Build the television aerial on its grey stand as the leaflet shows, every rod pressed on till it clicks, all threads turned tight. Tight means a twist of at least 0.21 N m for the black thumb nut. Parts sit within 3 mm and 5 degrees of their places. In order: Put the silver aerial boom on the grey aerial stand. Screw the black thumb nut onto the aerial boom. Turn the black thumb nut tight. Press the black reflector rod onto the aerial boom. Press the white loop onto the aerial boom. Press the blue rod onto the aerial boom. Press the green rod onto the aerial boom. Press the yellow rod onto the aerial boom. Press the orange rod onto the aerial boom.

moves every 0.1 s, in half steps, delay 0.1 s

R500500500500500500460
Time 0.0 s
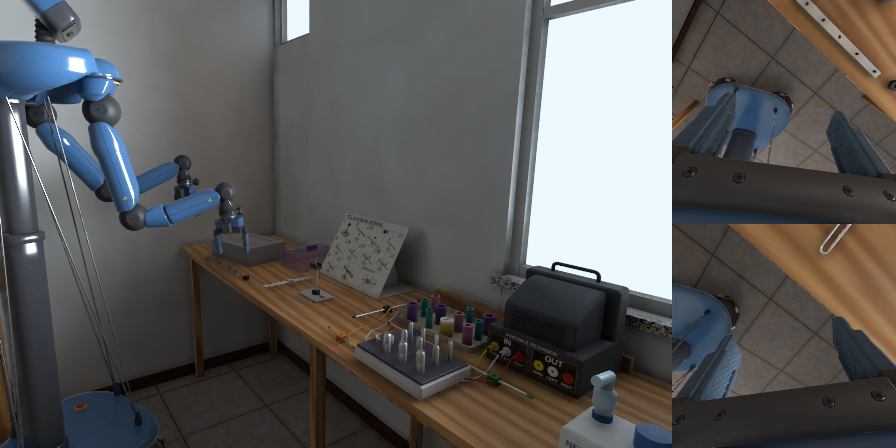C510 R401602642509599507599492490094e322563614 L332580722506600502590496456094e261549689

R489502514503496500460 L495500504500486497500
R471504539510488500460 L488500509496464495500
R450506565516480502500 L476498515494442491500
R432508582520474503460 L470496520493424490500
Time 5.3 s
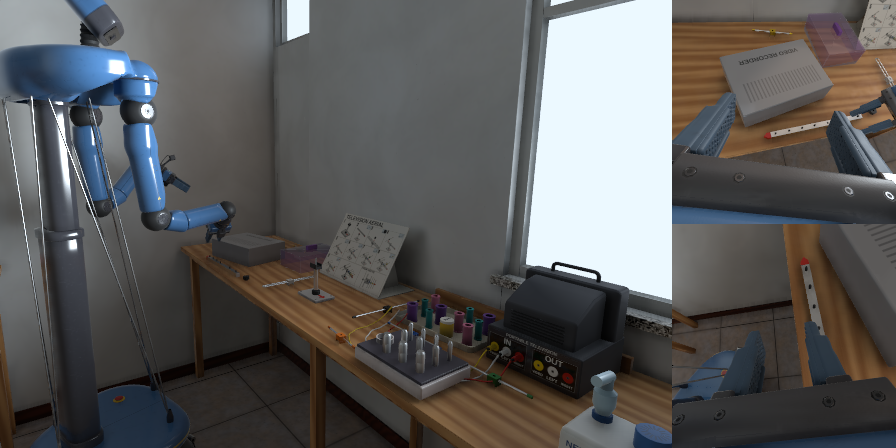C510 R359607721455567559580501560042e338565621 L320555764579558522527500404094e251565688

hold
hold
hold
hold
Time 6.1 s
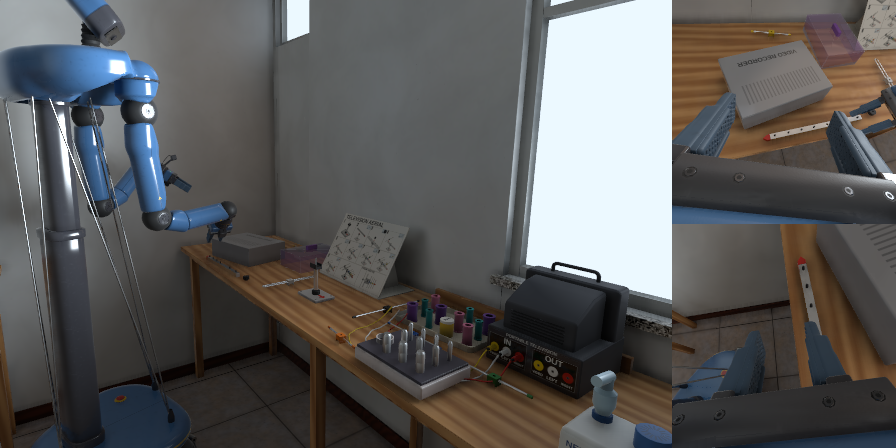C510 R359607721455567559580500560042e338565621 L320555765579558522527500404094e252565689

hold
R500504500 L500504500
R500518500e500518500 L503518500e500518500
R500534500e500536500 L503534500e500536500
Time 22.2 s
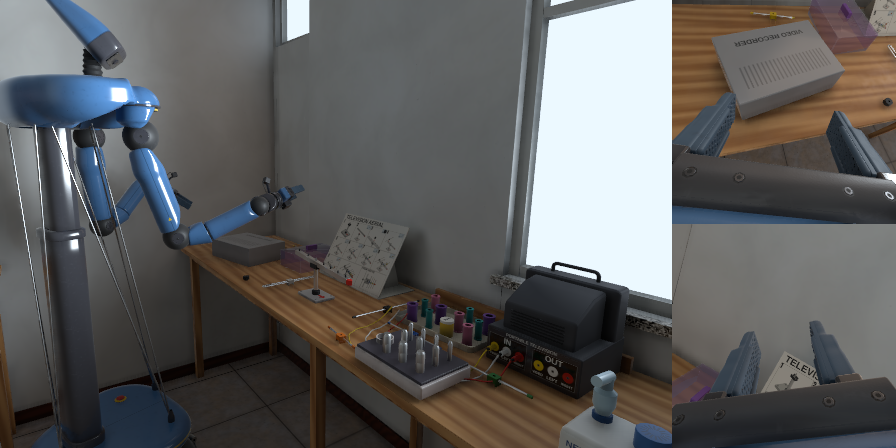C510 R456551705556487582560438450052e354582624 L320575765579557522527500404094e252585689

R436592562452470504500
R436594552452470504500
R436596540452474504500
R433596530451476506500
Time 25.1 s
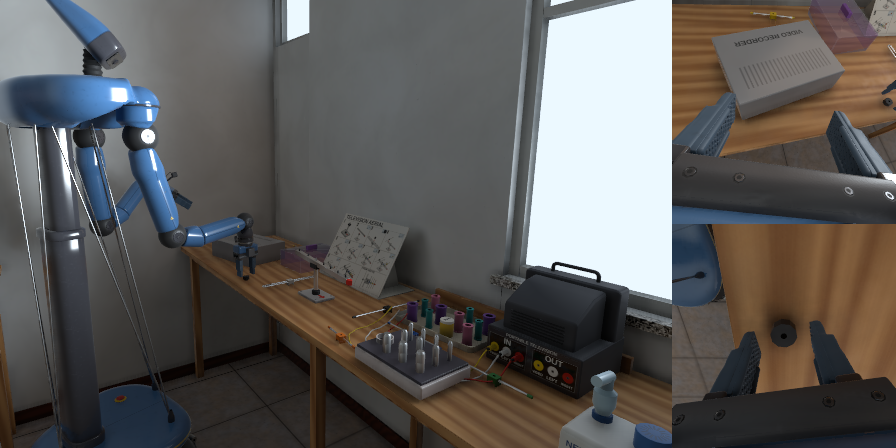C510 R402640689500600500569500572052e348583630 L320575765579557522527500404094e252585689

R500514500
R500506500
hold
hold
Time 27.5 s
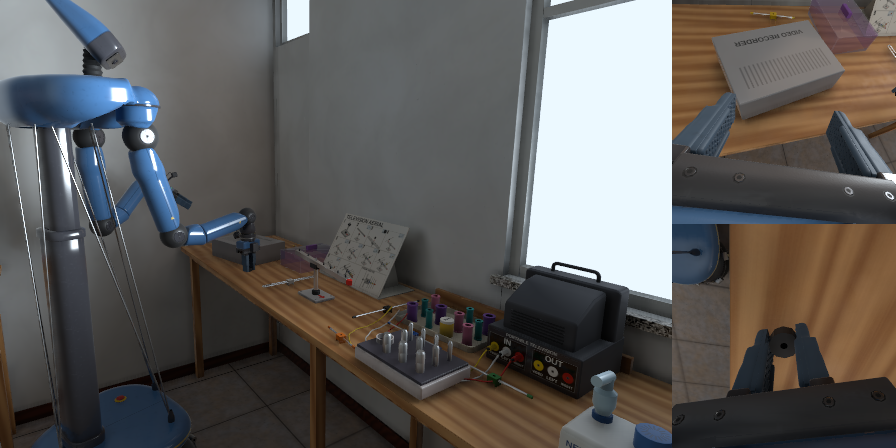C510 R406633687501600500556500583025e349582631 L320575765579557522527500404094e252585689

R584452448498414496500
R584454448498412496500
R585454449498412496500
R584454448500412497500
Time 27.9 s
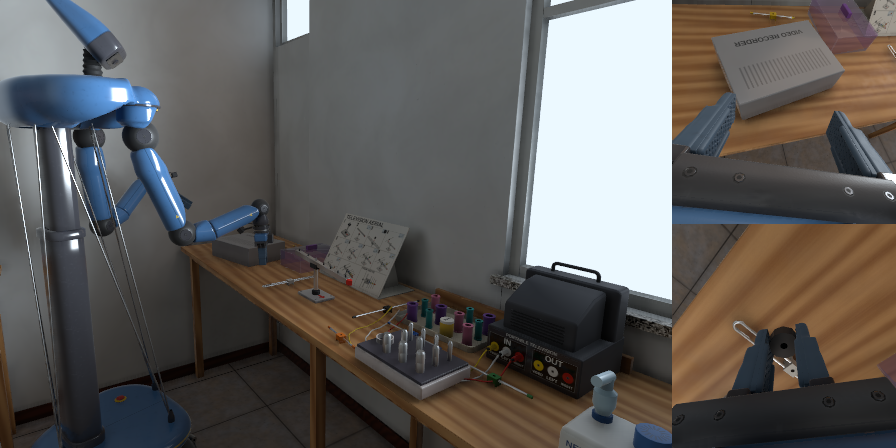C510 R425621675504600501488500599025e357581631 L320575765579557522527500404094e252585689

R584454448501412498500
R584456448501412498500
R584456448498412499500
R584456448497412500500
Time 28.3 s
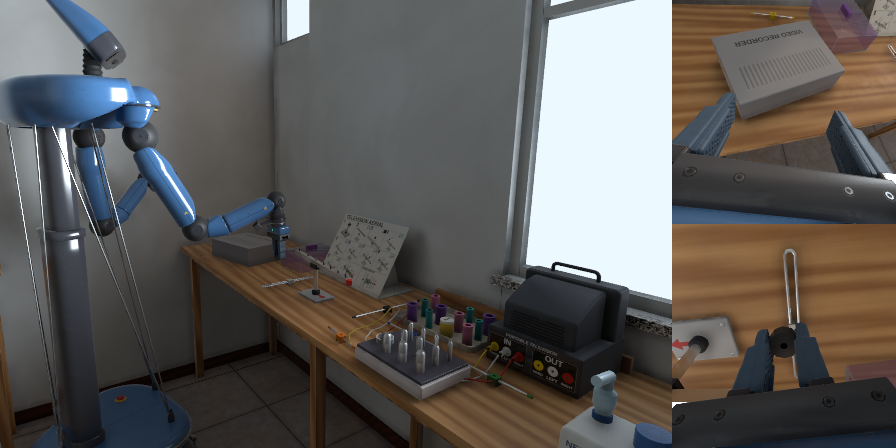C510 R444611663503600504429499571025e370576631 L320575765579557522527500404094e252585689

R582456446497412500500
R582456446497412500500
R582456446496412499500
R582458446496414499500
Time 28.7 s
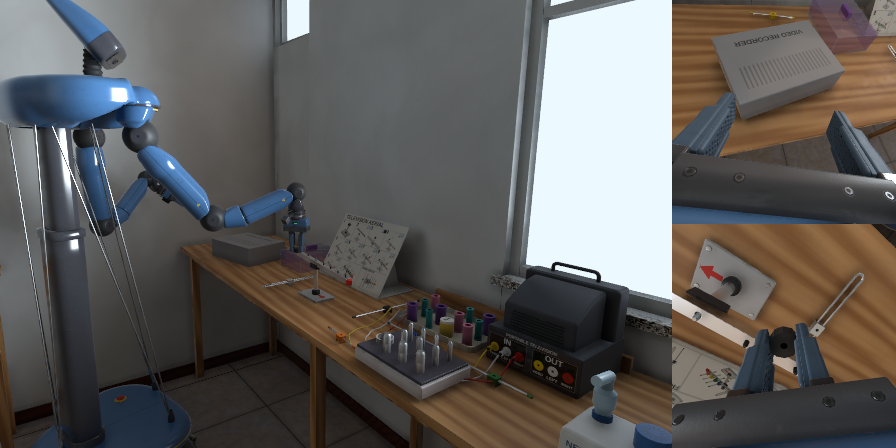C510 R462601651500600503401499512025e386566629 L320575765579557522527500404094e252585689

R576464452497422498500
R563474459497436498500
R541492471497454498500
R525508483498468499500
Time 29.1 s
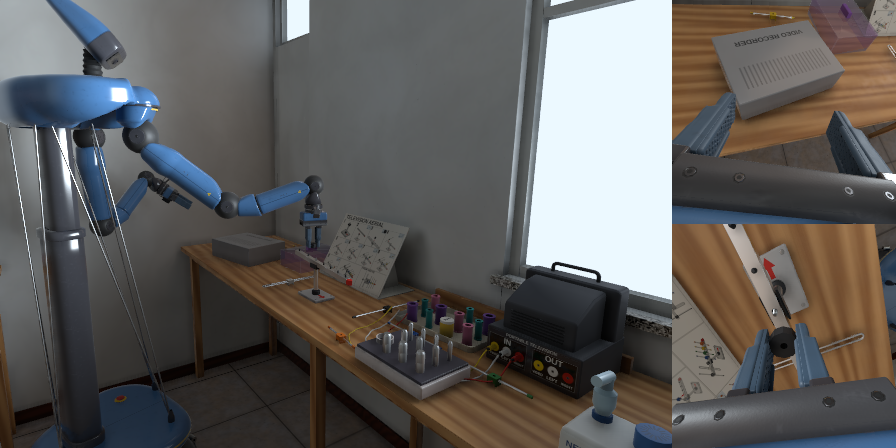C510 R478595641499600500409499459025e400554627 L320575765579557522527500404094e252585689

R509510494498484499500
R503502500
hold
hold
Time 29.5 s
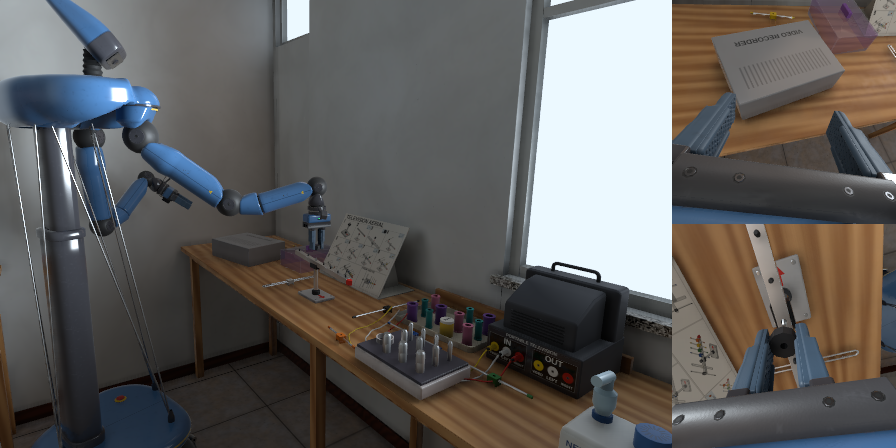C510 R480596640500600499413499450025e402552626 L320575765579557522527500404094e252585689

R499510502501500498500
R498518503
R498522503
R498522503
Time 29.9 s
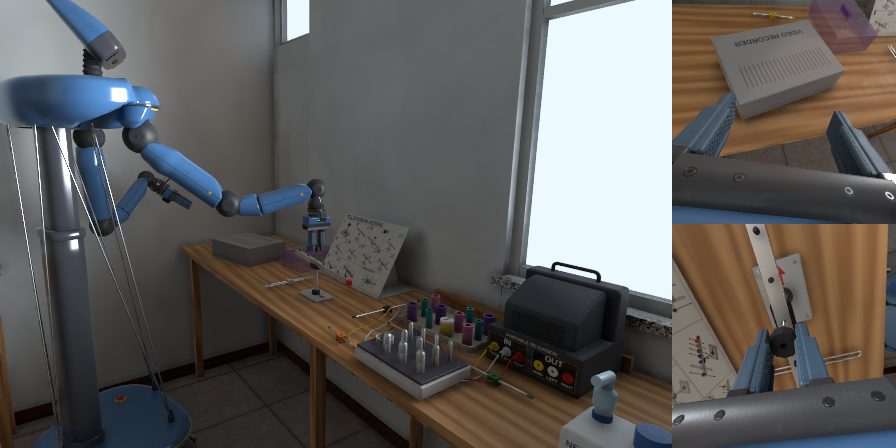C510 R480599640501600500413500450025e402552626 L320575765579557522527500404094e252585689

R497520500
R499516502
R500512500501510498500
R500510500501524498500
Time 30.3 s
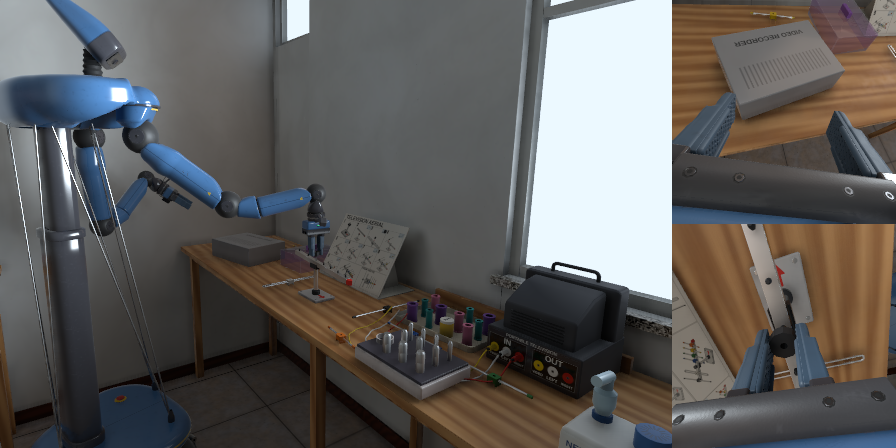C510 R479603641500600500413500450025e401553626 L320575765579557522527500404094e252585689

R498508499500532500500
R498508499500534500500
R500508500500536500500
R500508500500534500500
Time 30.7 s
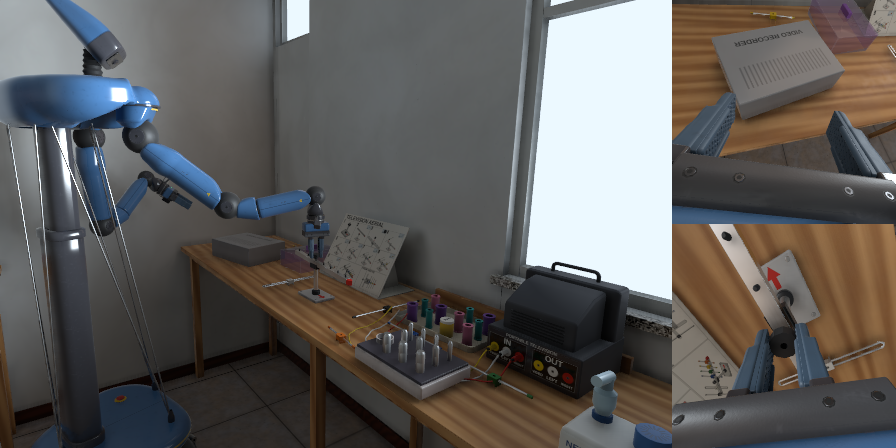C510 R479605641501600500404501473025e400554626 L320575765579557522527500404094e252585689

R500506500500524500500
R500506500500514500500
R500504500
hold
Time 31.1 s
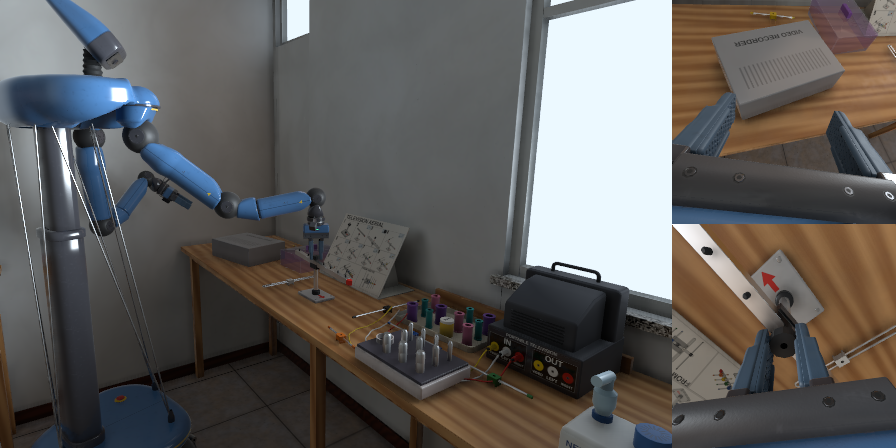C510 R479607641501600500401501489025e401554626 L320575765579557522527500404094e252585689

hold
R500502500500522500500
R500502500500548500500
R500502500502574501500
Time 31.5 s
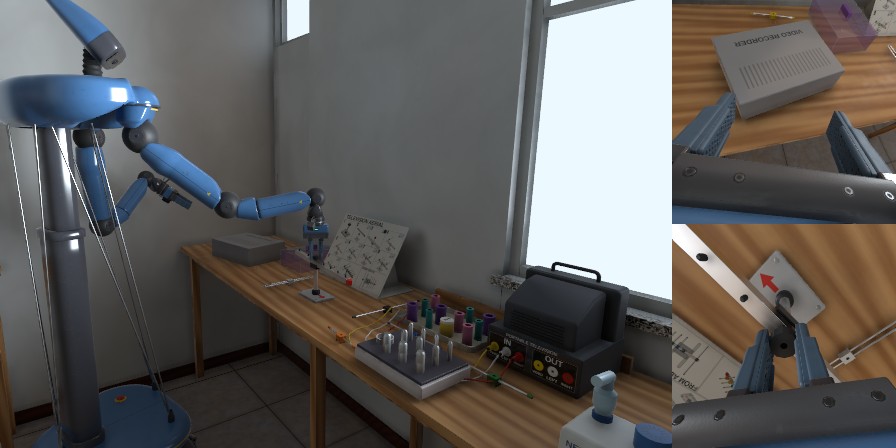C510 R479607641501600500400501496025e401554626 L320575765579557522527500404094e252585689

R500502500502594501500
R498502499500604500500
R500502500500606500500
R500502500503606500500
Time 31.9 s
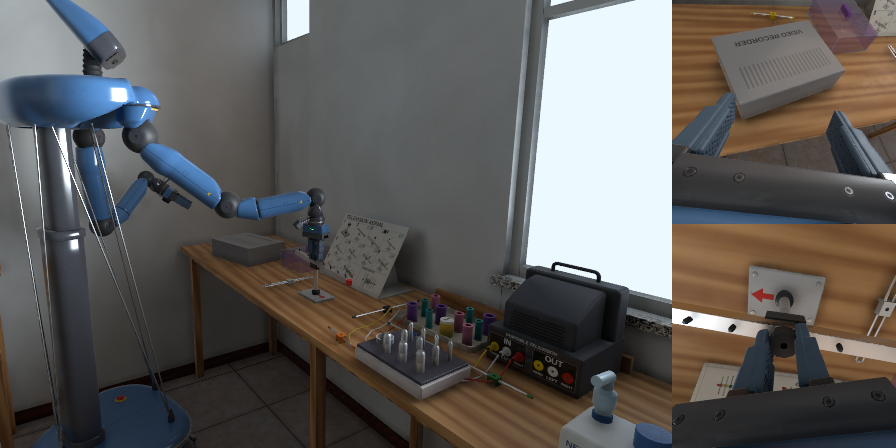C510 R479607641501600500425501566025e401554626 L320575765579557522527500404094e252585689

R500502500501604498500
R498502499500604500500
R500502500502606501500
R500502500502606501500
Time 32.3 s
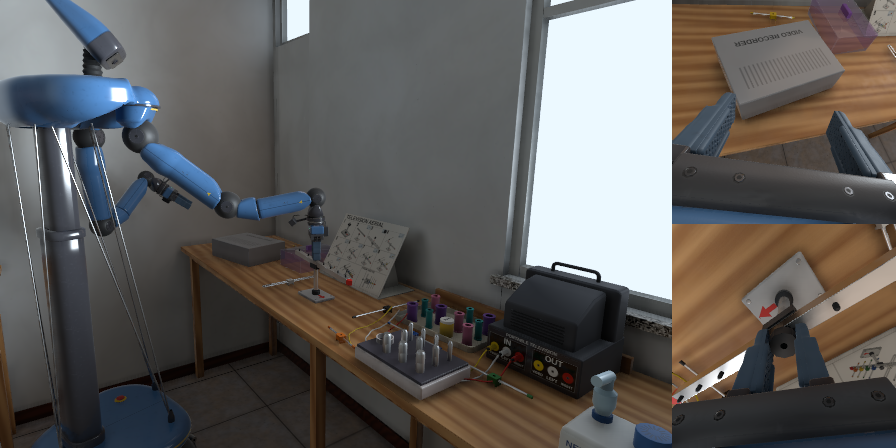C510 R479607641501600500494500600025e401554626 L320575765579557522527500404094e252585689

R500502500501606498500
R500502500501606498500
R500502500503604500500
R500502500503604500500
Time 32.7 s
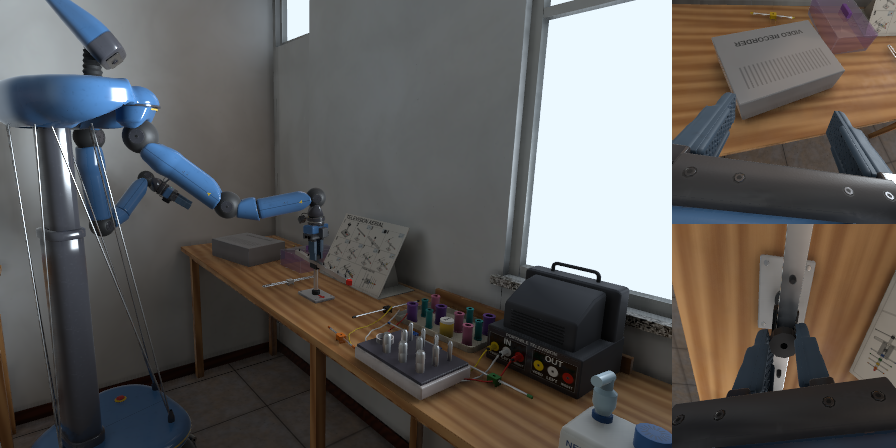C510 R479607641501600500568500573025e401554626 L320575765579557522527500404094e252585689

R500500500503606500500
R500500500503606500500
R500500500503604500500
R500500500501604498500
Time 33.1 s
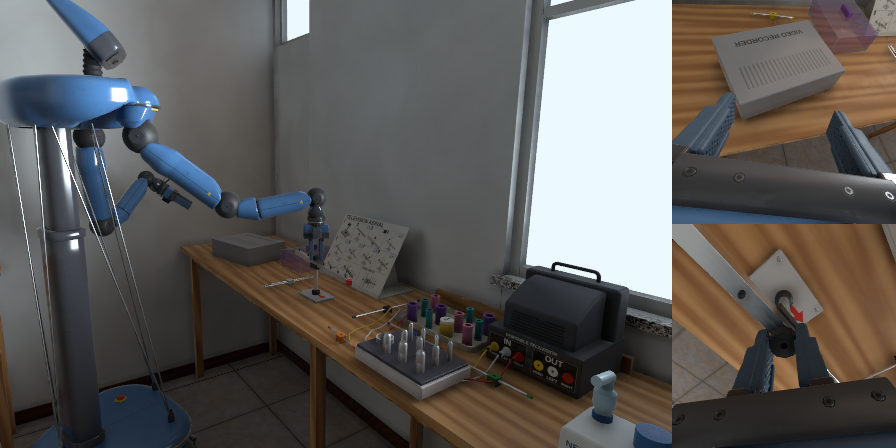C510 R479607641500600500600500503025e401554626 L320575765579557522527500404094e252585689

R500500500501606498500
R500500500501606498500
R500500500501602498511
R500500500501584498500
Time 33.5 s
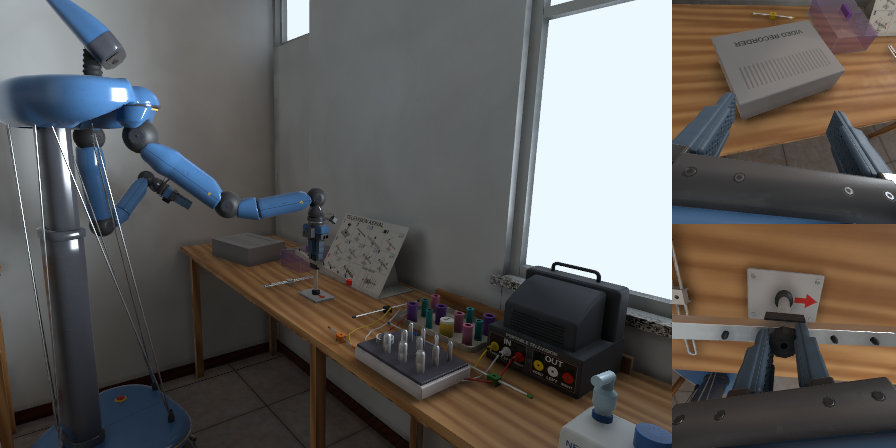C510 R479607641500600500572500430025e401553626 L320575765579557522527500404094e252585689

R500500500501556498500
R500500500501508498500
R500500500501464498500
R500500500498426499500
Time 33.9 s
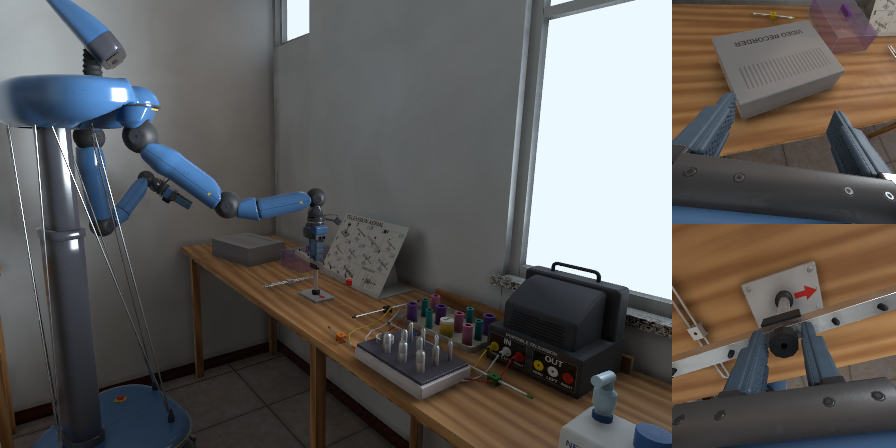C510 R479607641500600500552500415036e401554626 L320575765579557522527500404094e252585689

R500500500498402499500
R500500500500392500500
R500500500500390500500
R500498500500392500500
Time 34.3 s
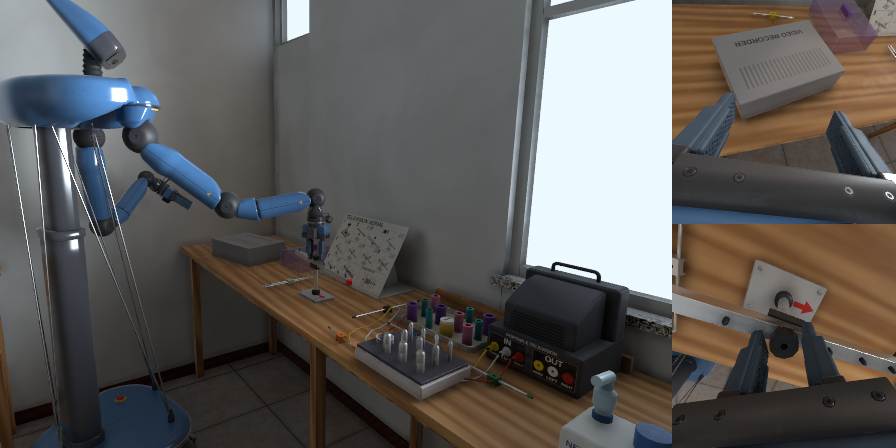C510 R479607641501600500596499471036e401554626 L320575765579557522527500404094e252585689

R500498500500392500500
R500498500500392500500
R498500499500390500500
R498500499498390499500
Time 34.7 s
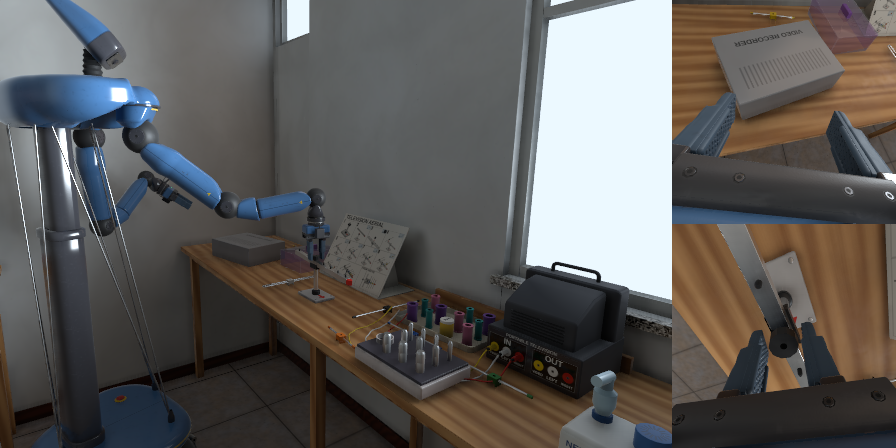C510 R479607641501600500586499551036e401554626 L320575765579557522527500404094e252585689

R500500500498392499500
R500500500500392500500
R500498500499390502500
R500498500497390500500
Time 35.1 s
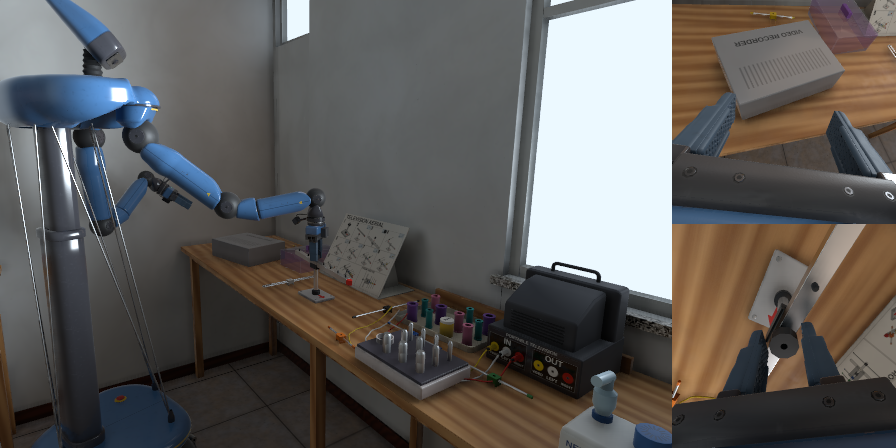C510 R479607641501600500521499598036e400554626 L320575765579557522527500404094e252585689

R500500500500392500500
R500500500500392500500
R500500500500392500500
R499498502500390500500
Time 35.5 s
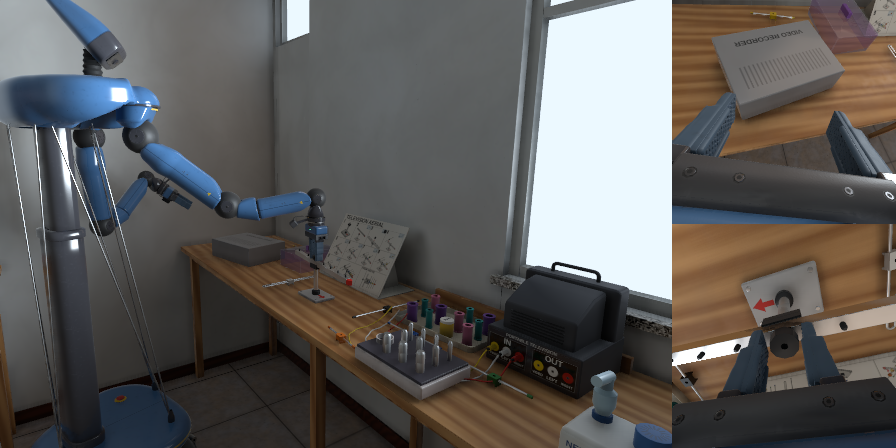C510 R480607641501600500442500581036e401554626 L320575765579557522527500404094e252585689

R498498499498390499500
R498500499498392499500
R500500500500392500500
R500500500500390500500
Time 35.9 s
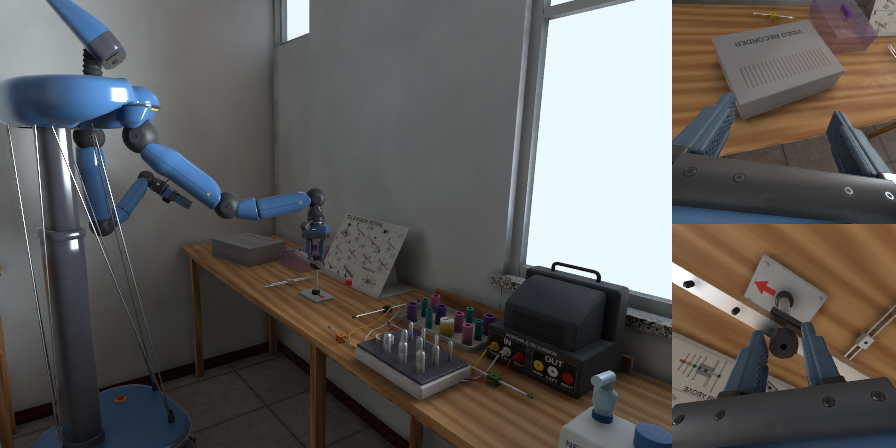C510 R479607641501600500401501513036e400554626 L320575765579557522527500404094e252585689

R500500500500390500500
R500500500498392499500
R500498500498392499500
R498500499500390500500
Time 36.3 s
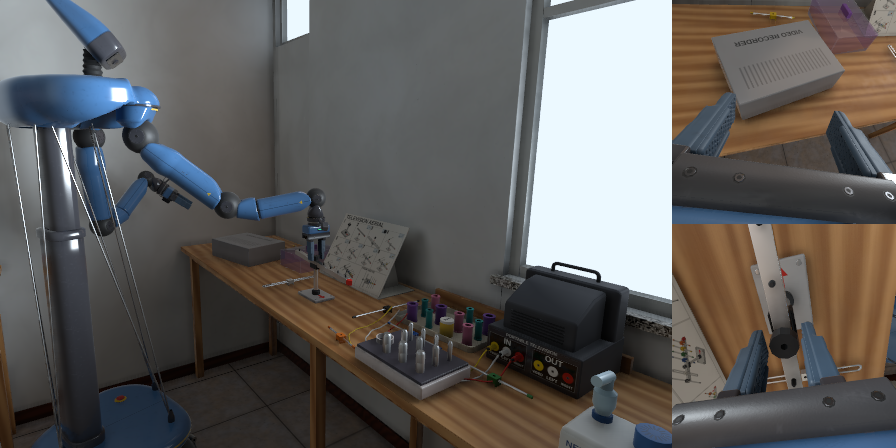C510 R480607641501600500424501435036e401554626 L320575765579557522527500404094e252585689

R500500500500394500464
R500498500500414500500
R500498500500440500500
R500500500500468500500
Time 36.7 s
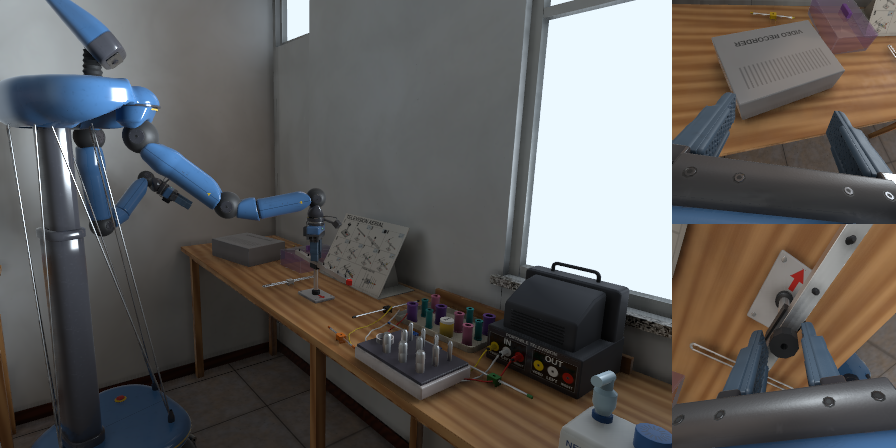C510 R479607641500600500484500401036e401554626 L320575765579557522527500404094e252585689

hold
R500500500500498500500
hold
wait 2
R500500500500524500500
